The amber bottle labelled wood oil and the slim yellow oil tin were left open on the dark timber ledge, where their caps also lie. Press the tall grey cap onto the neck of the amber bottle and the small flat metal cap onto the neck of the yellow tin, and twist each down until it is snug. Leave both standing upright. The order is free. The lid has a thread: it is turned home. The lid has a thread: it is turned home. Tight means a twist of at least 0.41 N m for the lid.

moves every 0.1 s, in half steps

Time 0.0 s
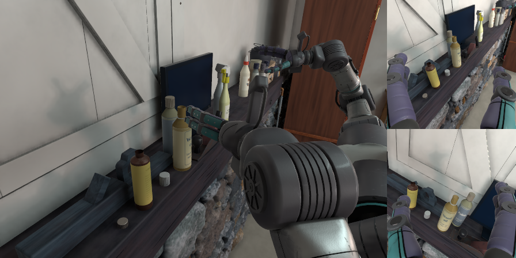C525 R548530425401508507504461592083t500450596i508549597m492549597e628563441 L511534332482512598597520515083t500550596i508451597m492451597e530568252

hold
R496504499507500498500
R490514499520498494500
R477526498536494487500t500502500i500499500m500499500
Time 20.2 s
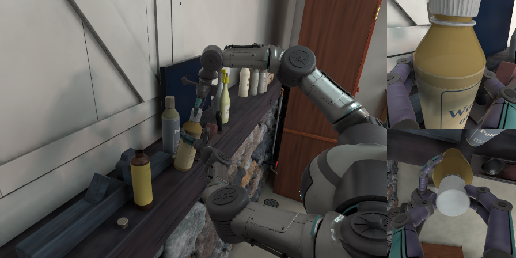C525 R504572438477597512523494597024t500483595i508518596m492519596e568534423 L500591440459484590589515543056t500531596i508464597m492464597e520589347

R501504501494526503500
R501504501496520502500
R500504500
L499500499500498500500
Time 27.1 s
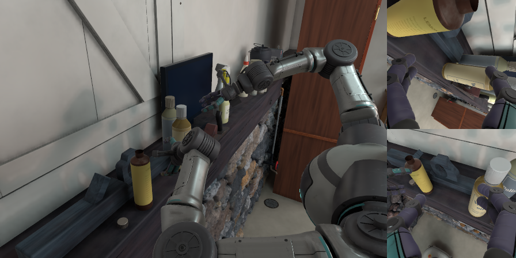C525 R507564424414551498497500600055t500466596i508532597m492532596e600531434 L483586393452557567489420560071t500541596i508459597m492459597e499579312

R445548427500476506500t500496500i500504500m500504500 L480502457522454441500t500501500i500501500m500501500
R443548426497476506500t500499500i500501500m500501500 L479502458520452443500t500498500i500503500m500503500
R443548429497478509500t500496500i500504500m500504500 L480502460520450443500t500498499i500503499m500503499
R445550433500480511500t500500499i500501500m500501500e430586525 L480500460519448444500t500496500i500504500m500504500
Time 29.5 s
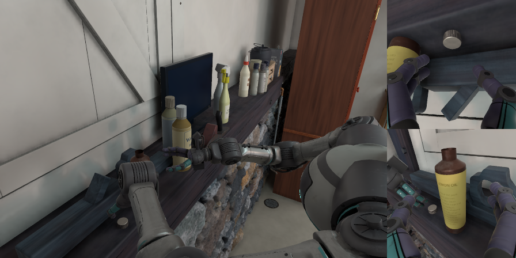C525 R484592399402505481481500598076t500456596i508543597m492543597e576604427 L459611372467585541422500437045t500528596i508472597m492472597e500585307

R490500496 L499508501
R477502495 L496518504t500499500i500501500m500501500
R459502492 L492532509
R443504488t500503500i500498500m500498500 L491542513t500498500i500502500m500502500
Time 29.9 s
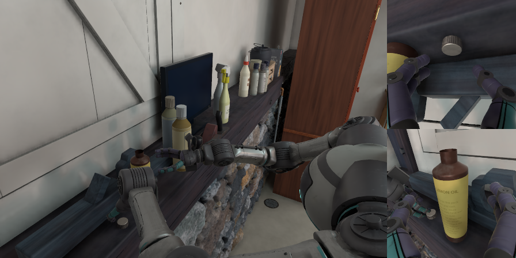C525 R477593398402505481481500598076t500456596i508543597m492543597e572603425 L458616374467585541422500437043t500527596i508473597m492473597e501586308

R443504488t500504501 L491542513t500498500
R450502489t500511502i500492502m500492502 L492536512t500491499i500507500m500506500
R466500493t500502500i500498500m500497500 L495524506t500497500i500503500m500503500
R481500496t500502500m500499500 L497512503t500494499i500505499m500505499
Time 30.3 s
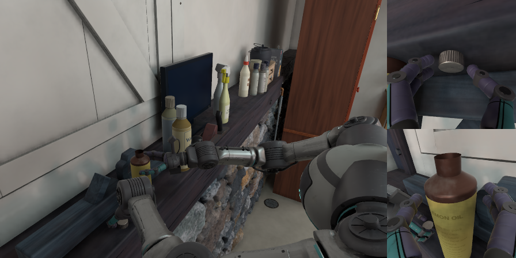C525 R467593396402505481481499598065t500462597i508539598m492538597e563600419 L456623376467585541422500437034t500522596i508477597m492477597e502588312

Rt500510500i500491500m500491500 L499504501t500502500i500499500m500501500
Rt500497499i500500499m500500499 Li500499500
Rt500498500i500501500m500501500
Rt500507500i500493500m500494500 Lt500498500i500502500m500502500
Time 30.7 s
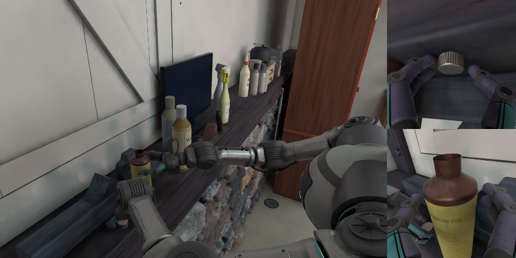C525 R467593396402505481481500598063t500463597i508537597m492537597e562600419 L456623376467585541422500437035t500523596i508477596m492477597e502589313

Rt500499500i500499500m500499500 Lt500496500i500505500m500505500
Rt500502499i500497499m500497499 Lt500496500
Rt500501499i500497499m500496499 Lt500496500i500505500m500505500
Lt500496500i500505500m500505500
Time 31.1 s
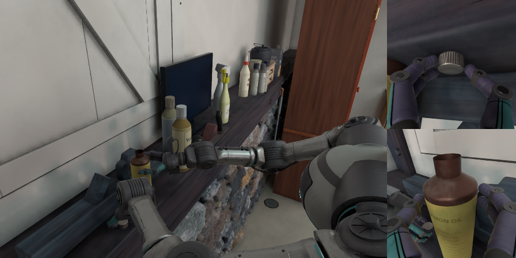C525 R467593396402505481481500598053t500467596i508532597m492531596e562600419 L456623376467585541422500437025t500519596i508482597m492483597e502589313

Rt500503500i500495500m500495500 Lt500496500i500505500m500505500
Rt500503500i500494500m500494500 Lt500501500i500505500m500505500
Rt500503500 Lt500494499i500504499m500505499
Rt500503500i500495500m500495500 Lt500481492i500512495m500513495
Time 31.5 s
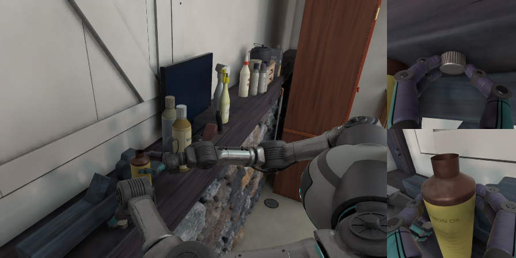C525 R467593396402505481481500598047t500469596i508527597m492527597e562600419 L456623376467585541422500437022t500518596i508485597m492485597e502589313

Rt500506500i500495500m500494500 Lt500471484i500519491m500520490
Rt500520497i500485498m500485498 Lt500471482i500522489m500521489
Rt500531490i500477494m500477494 Lt500472483i500524489m500519491
Rt500532489i500475493m500475493 L503500500i500525488m500520490
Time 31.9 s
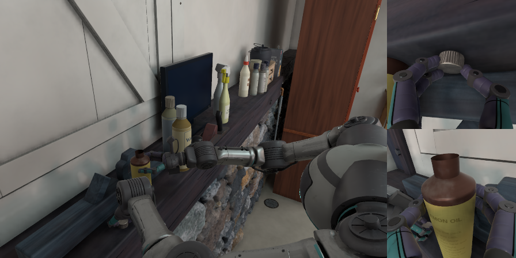C525 R467593396402506481481500598043t500472596i508526597m492526597e562600419 L456623376467585541422500437018t500515595i508484597m492487596e502588313

R499502499t500533487i500473491m500473491 L503492500t500474484
Rm500472491 L501478499t500474485
R501502499 L500454500
R501504499 L500434500
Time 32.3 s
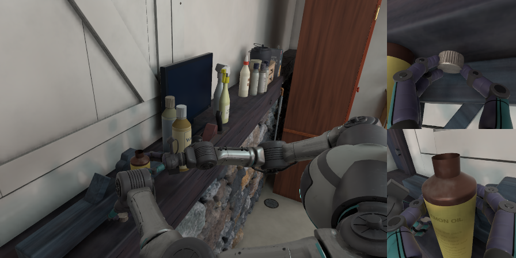C525 R467594396402505481481500598043t500472596i508526597m492526597e562600419 L456616376467585541422500437018t500514594i508484597m492487596e501586312

L500416500
L500404500
L501400501500498500500e493454513
L505398507e498452520
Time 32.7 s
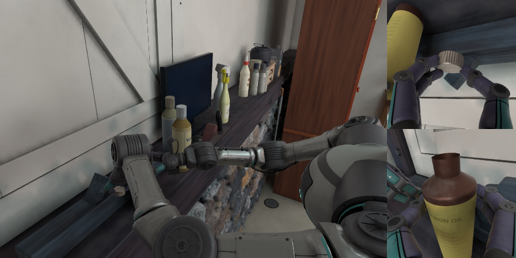C525 R467594396402505481481500598043t500472596i508526597m492526597e562600419 L456595377466585541423500436018t500514594i508484597m492487596e499577314

L509402517500496500500e500446533
Re500502500 L517408529500492500500e506446541
L523426540500490500500
L527448550500492500500
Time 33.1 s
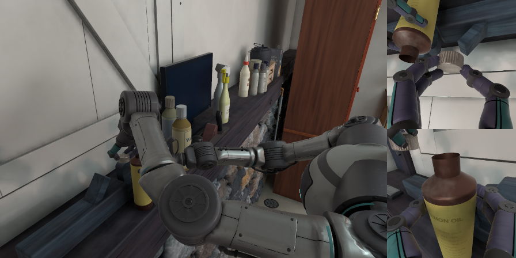C525 R467594396402505481481500598043t500472596i508526597m492526597e562600419 L460577384464585539427500432018t500514594i508484597m492487596e500565322

L530476555500492500500
L532498554500492500500i500526486m500521489
L524506542
L515506528501498501500
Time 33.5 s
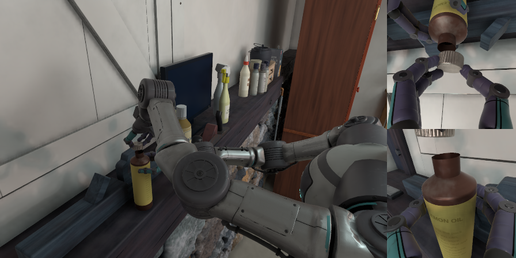C525 R467594396402505481481500598043t500472596i508526597m492526597e562600419 L466576394462585537430500429018t500514594i508484597m492487596e504562332

L508504512
hold
hold
hold
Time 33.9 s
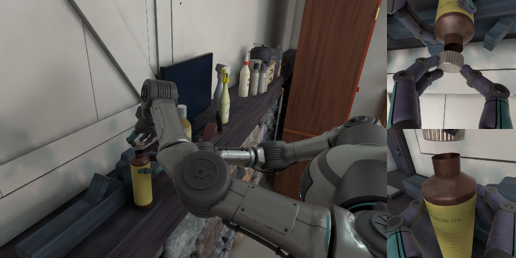C525 R467594396402505481481500598043t500472596i508526597m492526597e562600419 L467576395462585537430500429018t500514594i508484597m492487596e505562333

hold
L499500499503500500500
L499502499507500498500
L500504497511500500500t500475486
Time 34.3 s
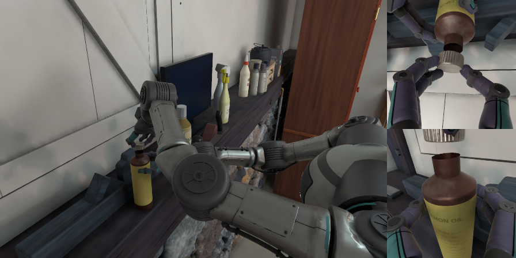C525 R467594396402505481481500598043t500472596i508526597m492526597e562600419 L466577395463583540430503429018t500514594i508484597m492487596e504563332

L498506496514500499500
L498510496511500500500
L500516497506500500500
L500514500503500500500
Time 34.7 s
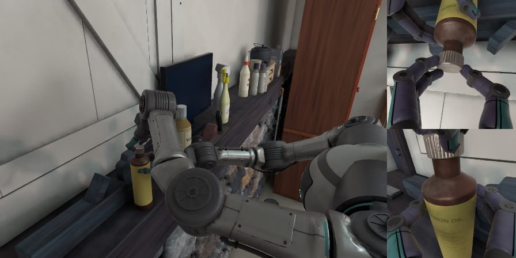C525 R467594396402505481481500598043t500472596i508526597m492526597e562600419 L466579395463581546430508429018t500514594i508484597m492487596e502567328

L500510500
hold
hold
hold
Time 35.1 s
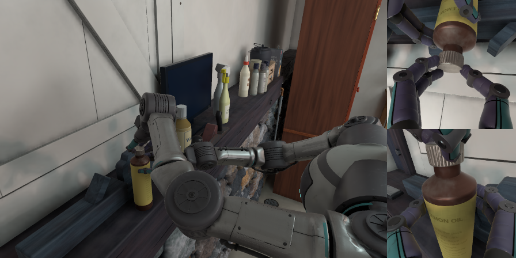C525 R467594396402505481481500598043t500472596i508526597m492526597e562600419 L466580395462580546430508429018t500514594i508484597m492487596e502568328

L500502500
L499504499t500481491i500521491m500516493
Lt500493498i500508498m500506498
Lt500501500i500499500m500499500
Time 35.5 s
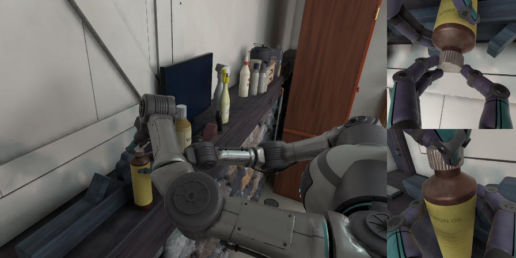C525 R467594396402505481481500598043t500472596i508526597m492526597e562600419 L466581395463580546430508429019t500515595i508483597m492487596e502568327

hold
Lt500501500m500499500
Li500500499m500498500
Lt500503500i500498500m500496500
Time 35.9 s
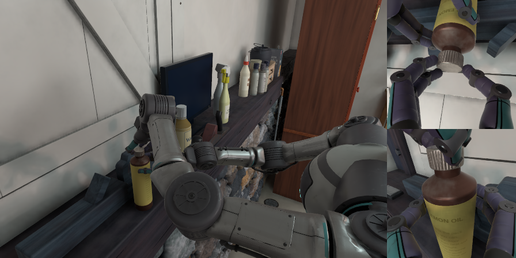C525 R467594396402505481481500598043t500472596i508526597m492526597e562600419 L466581395462580546430508429022t500517595i508481597m492486596e502568327

Lt500506500i500496500m500492500
Lt500506501i500496500
Lt500504501i500498500
L501498499i500499500
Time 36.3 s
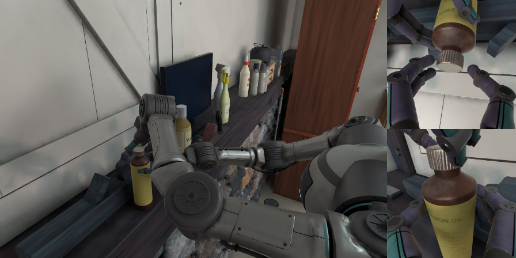C525 R467594396402505481481500598043t500472596i508526597m492526597e562600419 L466581395462580546430508429033t500523596i508478597m492479596e502568327

L503492497t500502500i500499500m500498500
L505484494500496497500t500502500i500498500m500498500
R504502498503500503500 L511476488500486489500t500503500i500497500m500496500
R510502493507500507500 L519474482499474480500t500502500i500498500m500498500
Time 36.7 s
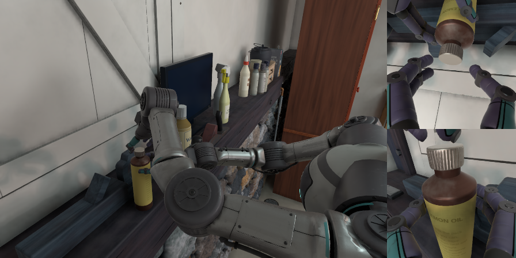C525 R467594395402504481481498598043t500472596i508526597m492526597e562600418 L468577393464583543436512424038t500525596i508476597m492476596e502566327

R515502484513500512500 L526482478497456468500t500502500i500498500m500498500
R520502478518500516500 L527490476496440458500
R523504478518500519500 L527496476494434456500e509474514
R522504482519502518500 L526500478494436462500e506472505
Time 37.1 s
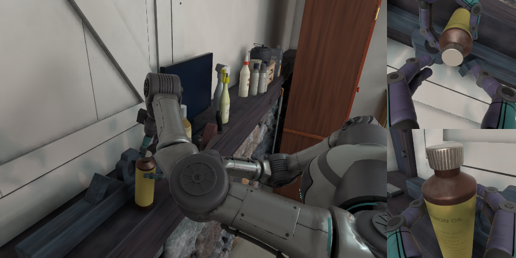C525 R472593391402493480482484597043t500472596i508526597m492526597e566608413 L474575388475593527480522405040t500526596i508475597m492475596e503561330

R515504487515502514500 L519500482495450473500
R510504490509500508500 L511500488494468483500
R506504497504500504500 L504500496497484492500
hold
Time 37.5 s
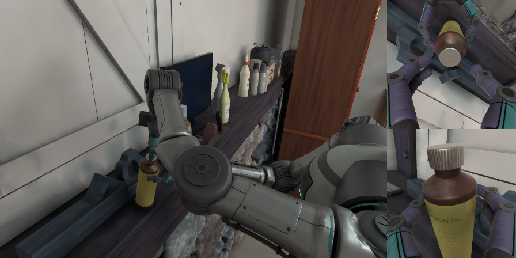C525 R474593389403489480483478596043t500472596i508526597m492526597e568612409 L477575385480596519503520402040t500526596i508475597m492475596e504559331

hold
hold
hold
hold
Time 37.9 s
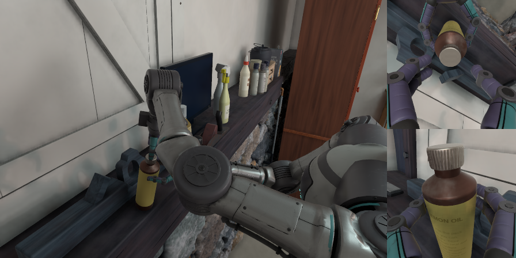C525 R474593389403489480483478596043t500472596i508526597m492526597e568612409 L477575385480596519503520402040t500526596i508475597m492475596e504559331

hold
L499502501
hold
hold
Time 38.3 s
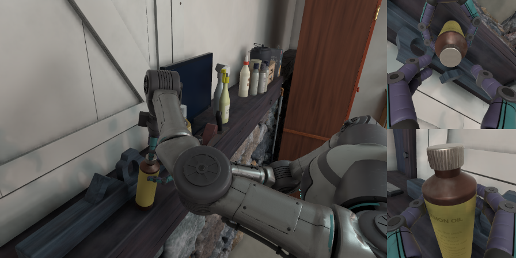C525 R474593389403489480483478596043t500472596i508526597m492526597e568612409 L476576385480596519503520402040t500526596i508475597m492475596e504559331

hold
L499512504t500499500i500501500
L496524507t500498500i500502500m500502500
L496526507i500501500m500501500
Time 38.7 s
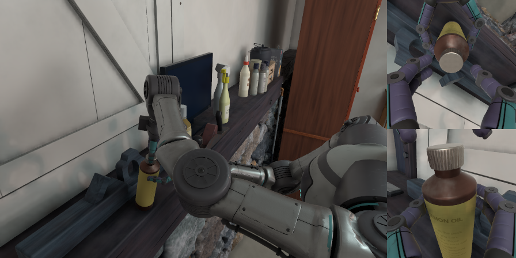C525 R474593389403489480483478596043t500472596i508526597m492526597e568612409 L476579386480596519503520402039t500525596i508475597m492475596e504560331

L495522506t500492499i500506499m500506500
L497514503t500499500i500501500m500501500
Lt500497500i500504500m500504500
Lt500496500i500504500m500505500
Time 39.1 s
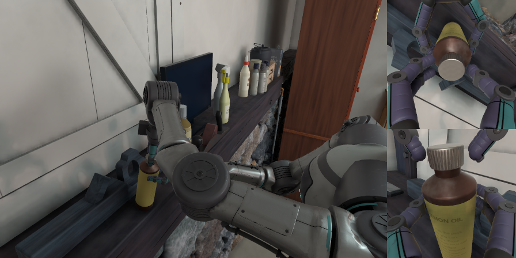C525 R474593389403489480483478596043t500472596i508526597m492526597e568612409 L475582387480596519503520402032t500521596i508479597m492479596e504562331

Lt500496500i500505500
Lt500496500i500505500m500505500
Li500505500m500504500
Lt500501500i500504500m500504500
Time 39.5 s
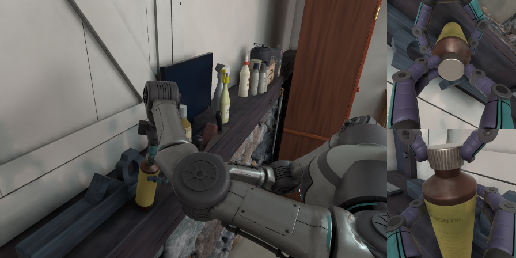C525 R474593389403489480483478596043t500472596i508526597m492526597e568612409 L475582387480596519503520402024t500518596i508484597m492484597e504562331

Li500502500m500499500
Lt500487496i500508497m500508497
Lt500476489i500517493m500517493
Lt500477489i500517493m500518493
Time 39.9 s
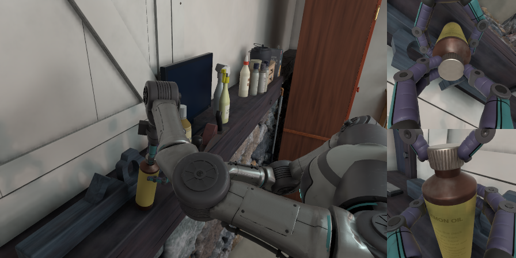C525 R474593389403489480483478596043t500472596i508526597m492526597e568612409 L475582387480596519503520402020t500516595i508485596m492485596e504562331

L500500500t500479491
L499504501t500480491
L499506501499504501500
L499506501496522504500t500479490i500517493m500518493
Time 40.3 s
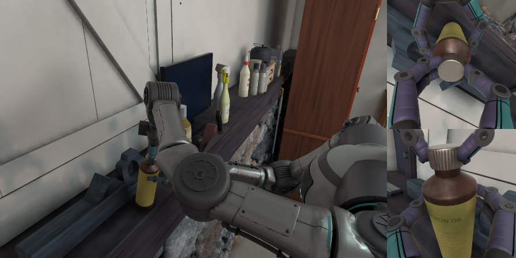C525 R474593389403489480483478596043t500472596i508526597m492526597e568612409 L476582387480596519499520402020t500516595i508486596m492485596e504562331

L497506500489546509500t500476488i500519492m500520492
L497504500484572515500t500474485i500521490m500521490
L497504503481590518500t500473484i500522490m500522490
L499506501480598519500
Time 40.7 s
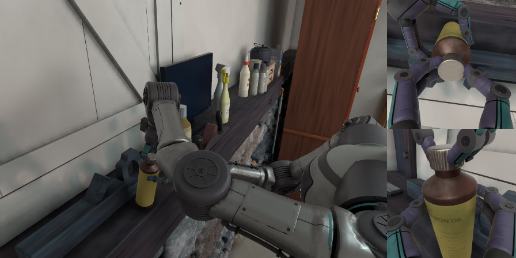C525 R474593389403489480483478596043t500472596i508526597m492526597e568612409 L475582387480596519445505417019t500516595i508486596m492486596e504561331

L499504501480600519500
L499504501480600519500
L497504500480600522500
L497504500480600522500
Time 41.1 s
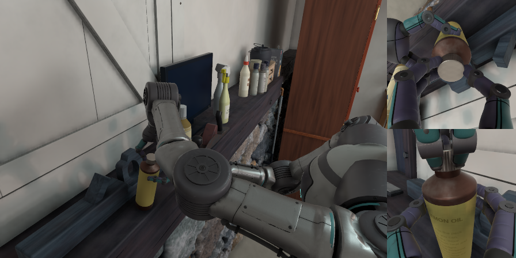C525 R474593389403489480483478596043t500472596i508526597m492526597e568612409 L475582387480596520404485477019t500516595i508486596m492486596e504560330

L499504501478600521500
L499504501478600521500
L499504501480600519500
L497504500480600519500e500506500
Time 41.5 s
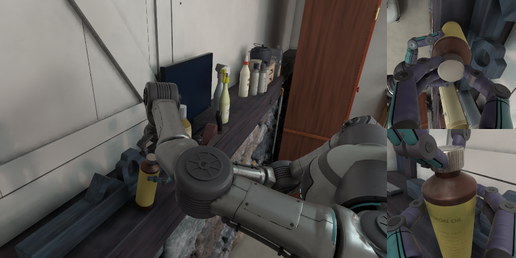C525 R474593389403489480483478596043t500472596i508526597m492526597e568613409 L475582387481596519418473551019t500516595i508486596m492486596e504559330

L497504500480600522500
L499504501480600522500
L499504501481600521500
L499504501480600519500
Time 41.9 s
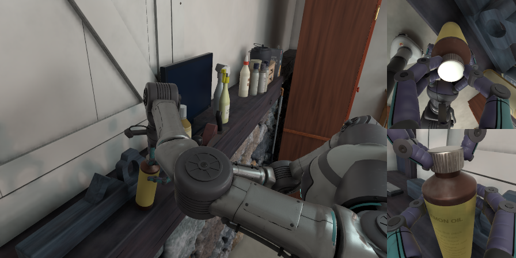C525 R474593389403489480483478596043t500472596i508526597m492526597e568612409 L475582387480596520480477595019t500516595i508486596m492486596e504559330

L497504500478600521500
L497504503481600521500
L499504501481600521500
L499504501481600521500
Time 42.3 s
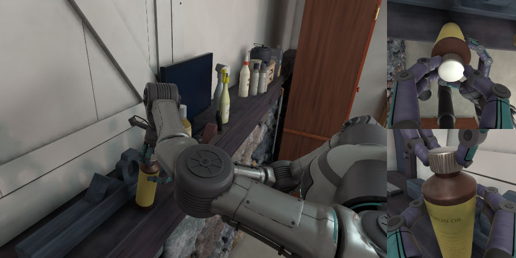C525 R474593389403489480483478596043t500472596i508526597m492526597e568612409 L475583387480596519554494584019t500516595i508486596m492486596e504558330

L499504501480600519500
L499504501480600519500
L499504501481600521500
L499504501481602521500
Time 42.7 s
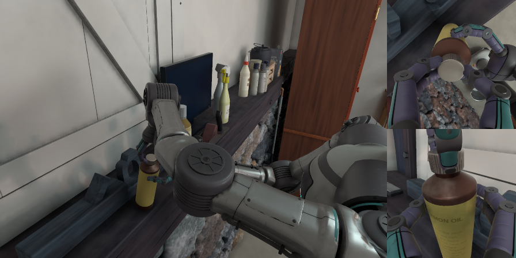C525 R474593389403489480483478596043t500472596i508526597m492526597e568612409 L475583387480596520596515524019t500516595i508486596m492486596e504557329

L499504501478602521500
L499504501478600521500e500506506
L499504501480600519500
Rt500531489i500472491 L499506501480600519500
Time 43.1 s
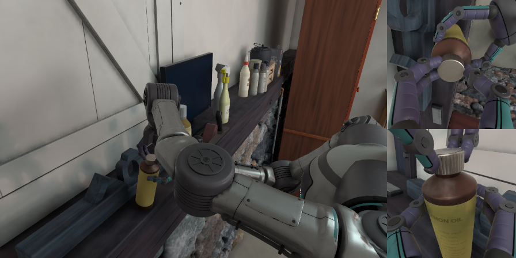C525 R474593389403489480483478596043t500472596i508526597m492526597e568612409 L475583387480596519582527450019t500516595i508486596m492486596e504557330

L497504500480596519500
L497504500484578515500
L499504501488558510500
L500504500492540509500e501482493
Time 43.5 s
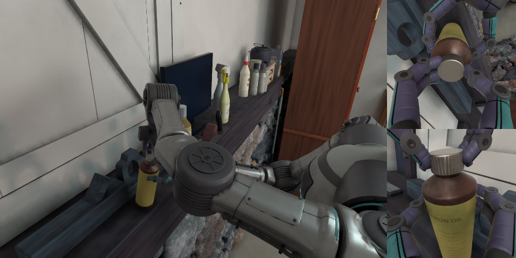C525 R474593389403489480483478596043t500472596i508526597m492526597e568612409 L475583387480596519542526413019t500516595i508486596m492486596e504556329

hold
hold
L497504500499502499500
hold
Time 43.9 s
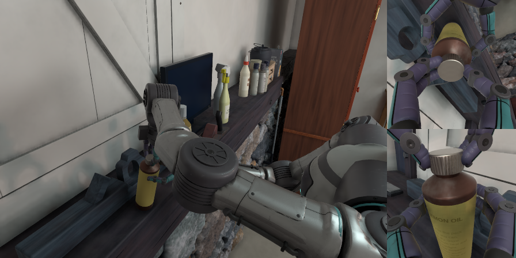C525 R474593389403489480483478596043t500472596i508526597m492526597e568613409 L475583387480596519538526411019t500516595i508486596m492486596e504554329

hold
L500504500t500479489i500517493m500517493
Lt500492497i500506498m500506498
Lt500501500i500500501m500500501
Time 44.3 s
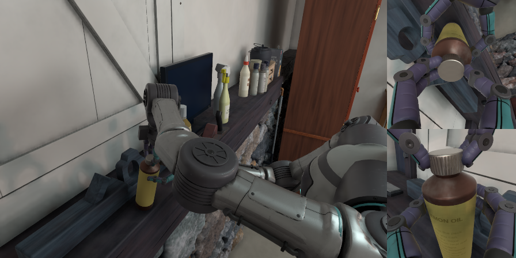C525 R474593389403489480483478596043t500472596i508526597m492526597e568613409 L475583387480596519538526411020t500517595i508485596m492485596e504554329

Li500499500m500499500
hold
Lt500501500i500500499m500499500
Lt500502500i500498500m500498500
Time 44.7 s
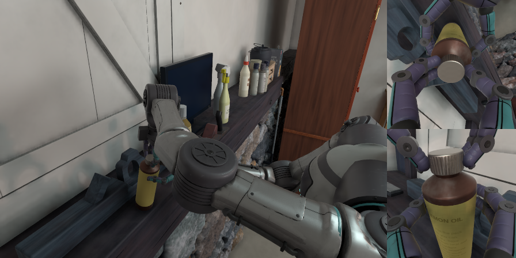C525 R474593389403489480483478596043t500472596i508526597m492526597e568613409 L475583387480596519537525411024t500518595i508484596m492483596e504554329

Lt500504500i500496500m500496500
Li500496500m500497500
Lt500502500i500496500m500497500
L500500500501492499500
